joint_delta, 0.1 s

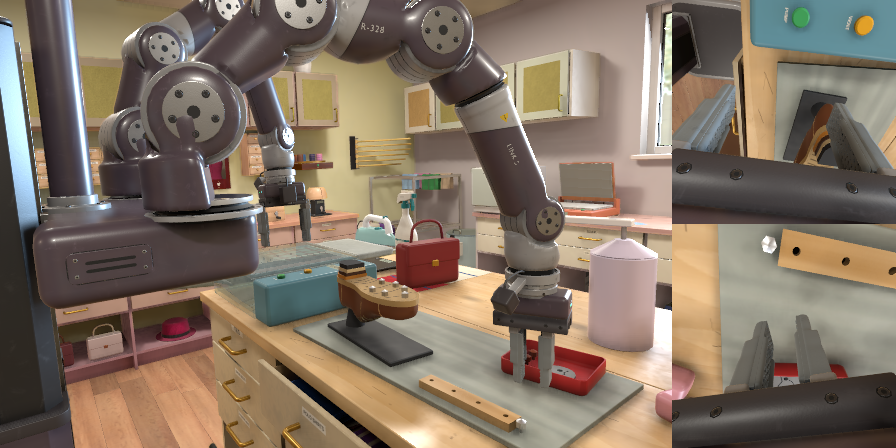R joints 20 47 40 68 0 25 -44, 463 -338 864, 1 -1 -100, -40 92 -1, 24. L joints 7 18 25 119 17 21 -118, 357 204 1008, -1 -11 -99, 100 -8 0, 88. Torso joints 809. Base. Camera -96 -712 1178, 53 83 -14, 84 -54 -5

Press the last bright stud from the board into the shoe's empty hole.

R546478515564507448412500 L512482505535353461626506 T504 B500500500
